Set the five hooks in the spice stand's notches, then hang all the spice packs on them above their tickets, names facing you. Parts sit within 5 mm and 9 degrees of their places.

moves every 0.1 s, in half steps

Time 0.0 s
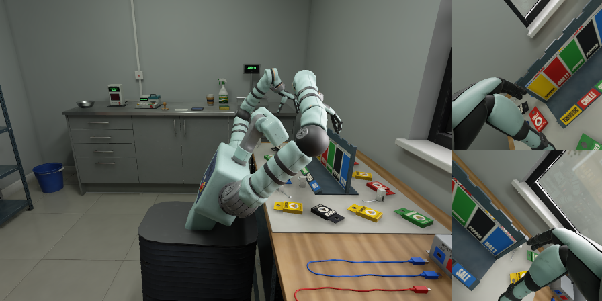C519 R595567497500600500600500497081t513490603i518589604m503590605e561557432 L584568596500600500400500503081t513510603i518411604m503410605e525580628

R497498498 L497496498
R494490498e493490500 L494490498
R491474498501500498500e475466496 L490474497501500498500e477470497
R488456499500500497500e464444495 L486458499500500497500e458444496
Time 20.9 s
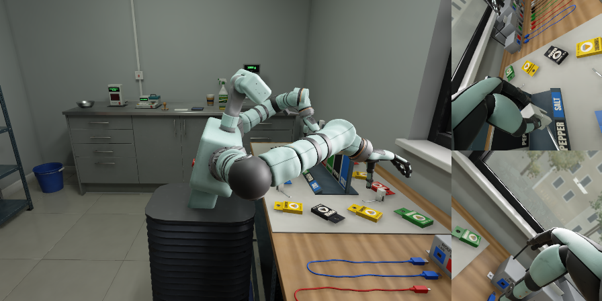C519 R612581417539592499592461498081t513490603i518589604m503590605e512560376 L591587520497599512441488580015t512475604i518448606m504447605e569559605

L519452517501466498500
L526458515500466497500
L532462514498464499500
L537464514497464498500
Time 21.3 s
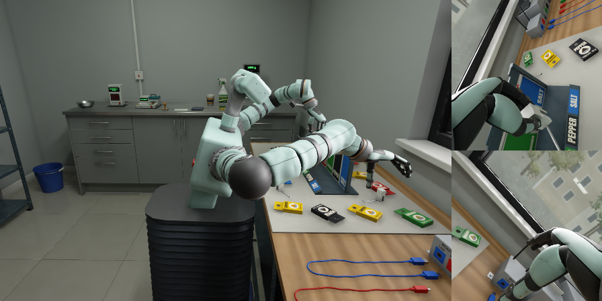C519 R612581417539592499592461498081t513490603i518589604m503590605e512560376 L597579523495599511424489564015t512475604i518448606m504447605e566551604

L540468513497464498500t504481493
L544472511498464496500
L547474511496464495500
L551478509496464495500
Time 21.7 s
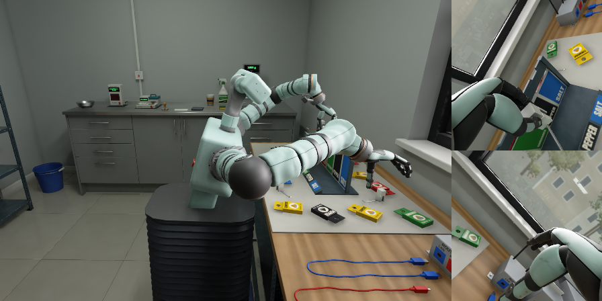C519 R612581417539592499592461498081t513490603i518589604m503590605e512560376 L609572525494600507408492538015t514475604i518448606m504447605e566547600

L554480509495464494500
L554480509495466494500
L551482509495466494500
L545490507496470492500t501481494i499514495
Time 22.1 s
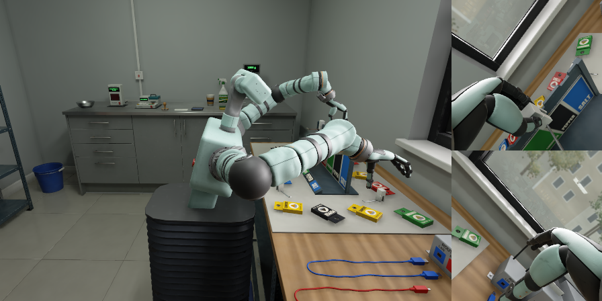C519 R612581417539592499592461498081t513490603i518589604m503590605e512560376 L621569527497600502401497513015t514475604i518448606m504447605e567544595

L538498506496476492500
L525504504496486495500
L513508503498494496500
L503506502
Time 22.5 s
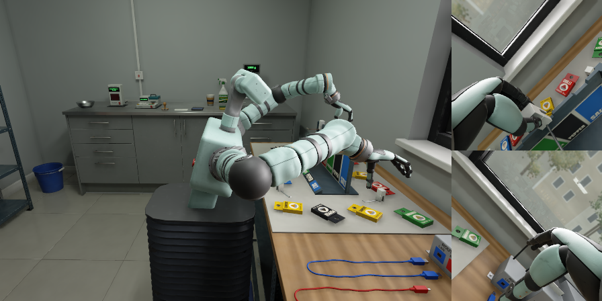C519 R612581417539592499592461498081t513490603i518589604m503590605e512560376 L626571527500600500400500503015t514475604i517448606m504448605e568545593

hold
L498498503500498500500
hold
hold
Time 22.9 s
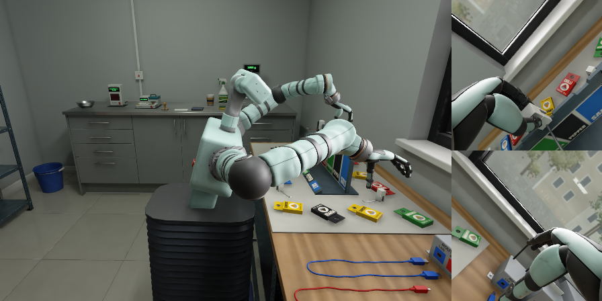C519 R612581417539592499592461498081t513490603i518589604m503590605e512560376 L626571527500600500400500502015t514475604i517448606m504448605e568545593

L499500502498504499500
L499504502
L500508503498504499500
L500512503498504499500
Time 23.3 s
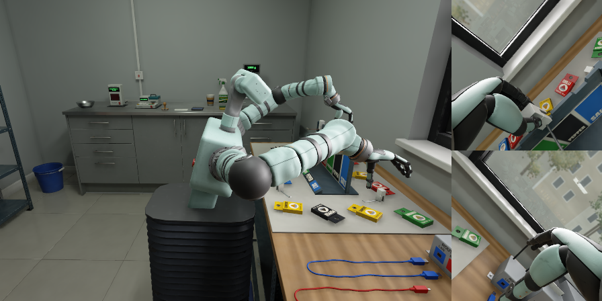C519 R612581417539592499592461498081t513490603i518589604m503590605e512560376 L627573527501600499400501505015t514475604i517448606m504448605e569546594

L499514502
L498516503500502500500
L498518503t500481494i500514495
L496520502
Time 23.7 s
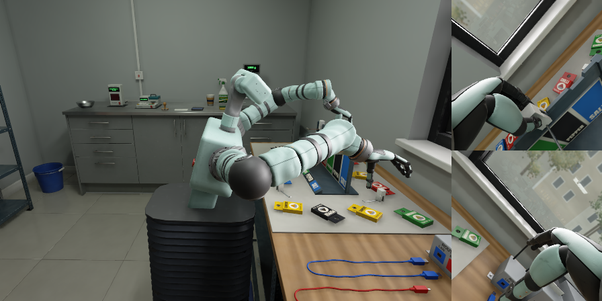C519 R612581417539592499592461498081t513490603i518589604m503590605e512560376 L627577527501600499400501506015t513475605i517448606m504448605e569548595

L496522502
L499520502t501485495i500510496m500504498
L499512502t500495499i500504499m500502499
L499506502t500501500i500499500m500499500
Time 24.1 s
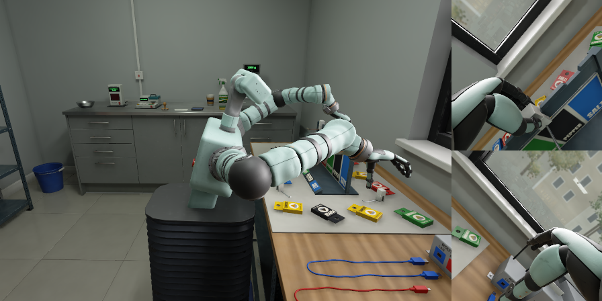C519 R612581417539592499592461498081t513490603i518589604m503590605e512560376 L627581527501600499400501506016t513476605i518448605m504447605e570550596

Lt500501500i499498500m500499500
Lt500501500i499498500m500498500
Lt500502500i500497500m500497500
Lt500505500i500493500m500494500
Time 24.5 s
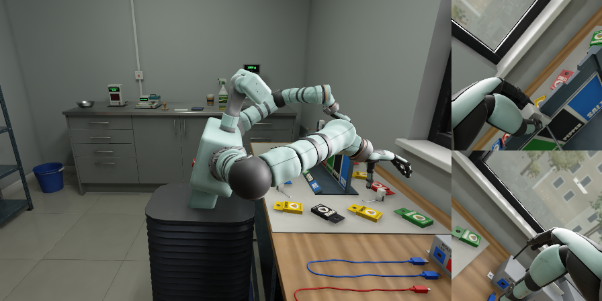C519 R612581417539592499592461498081t513490603i518589604m503590605e512560376 L627582527501600499400501506021t513479605i517445606m504445605e570551596

L496498502t500508499i500491499m500492500
Lt500506500i500493500
Lt500503500i501496500m500496500
R498496503t500502501i500498501m500497500 L499494502
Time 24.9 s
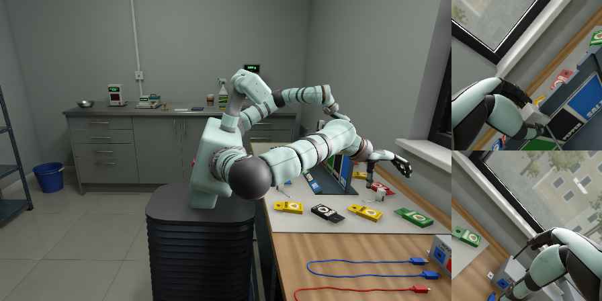C519 R612581417539592499592461498081t513490603i518589604m503590605e512560376 L627582527501600499400501506035t512485605i517437605m504438605e570551596

R505500514502498501500t500508501i500492501m500492500 L499486502
R512506527504496505500t500511501i500489501m500488500 L498478503
R526516548507494510500t500512500i500488500m500488500 L493468512500502500500
R540526566509492512500t500512500i500489500m500488500 L485460523498506499500
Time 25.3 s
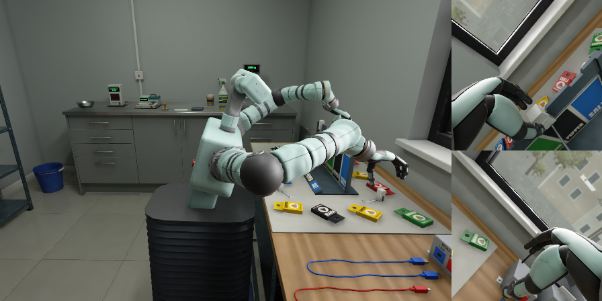C519 R617584424534594504594466500062t513502604i518576605m503577605e518558378 L626576528501600499400501508035t512485605i518437605m504437605e569549596

R549532578510490513500t500512500i500489500m500488500e582472530 L473462545498512499500
R551534582511488516500t500505500i500498500m500498500e588476537 L463468565499518502500
R551532585511488516500t501514499i500492499m500496499e590486541 L452474579499522502500
R551534585512490514500t500504500i500497500m500496500e590496547 L446478587500524500500
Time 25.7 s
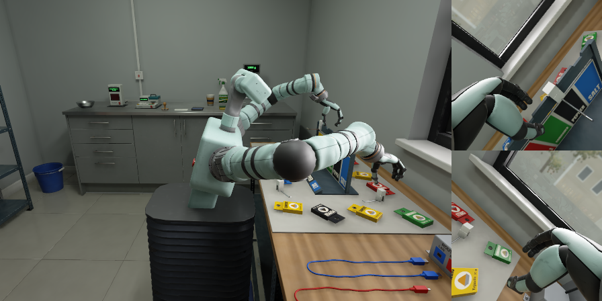C519 R628592442521597514597478506042t513514604i518567605m503569605e536553385 L618571543501600498402502522035t512485605i518437605m504437605e561549609

R552534583512490514500t500507500i500494500m500496500e587500551 L446480590502524501500
R552534583512488514500t501516496i500488498m500491499 L446480590502524501500
R554534581512488514500t499500500i500499500m500499500 L445480589500524503500
R552536580512490514500t499494500i500503500 L446480587500526503500
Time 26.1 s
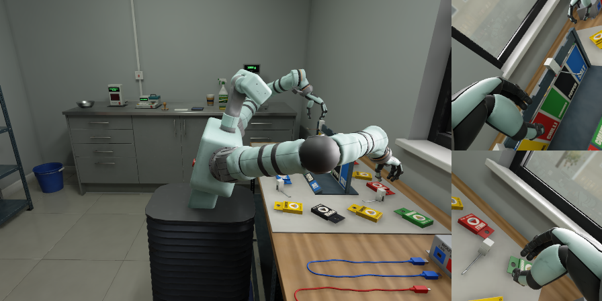C519 R640601461508597524599489512028t513522603i518561605m503563605e554554397 L606567562501600498408501539036t512485605i518437605m504437605e545553624

R554534581513490513500t499490502 L448480584502524501500
R552536580513488513500m500501500 L452482576500522500500
R545538570511490511500 L462486559499516502500
R536536555508492509500 L475490539500512503500
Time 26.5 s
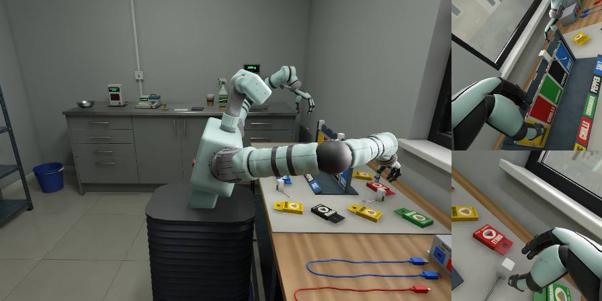C519 R649608476497595531598497519039t512514605i518565605m503565605e569562411 L598564576501600497414502551036t512485605i518437605m504437605e530556632

R524530534506496505500 L487494517502506501500
R511522516503498502500
R502510504
hold
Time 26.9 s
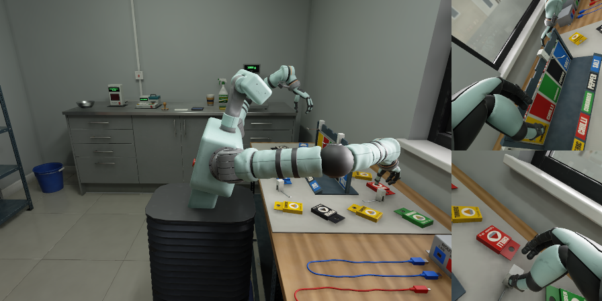C519 R652614481493594533598500521039t512514605i518565605m503565605e573566417 L597564578500600498415501553036t512485605i518437605m504437605e528556633

hold
hold
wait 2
R498498496 L498496496
R496498495
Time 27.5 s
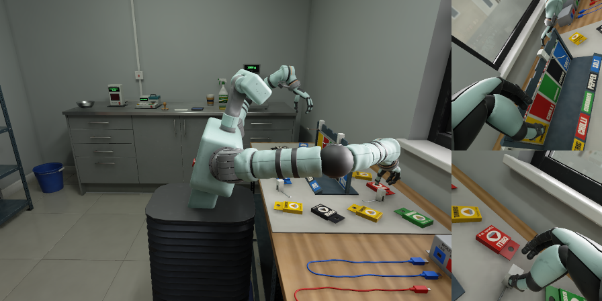C519 R653614481493594533598500521039t512514605i518565605m503565605e573566417 L597564578500600498415501553036t512485605i518437605m504437605e528556633

hold
hold
hold
R498502499
R500510500
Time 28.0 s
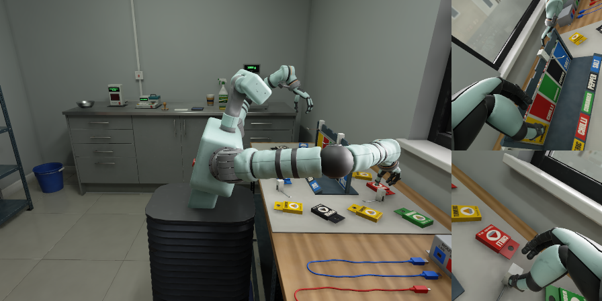C519 R653615481493594533598500521039t512514605i518565605m503565605e573567417 L597564578500600498415501553036t512485605i518437605m504437605e528556633

R502520501
R500528500t500504499i500498500m500498500
R499532502t500507499i500495500m500495500
R497530500t500506500
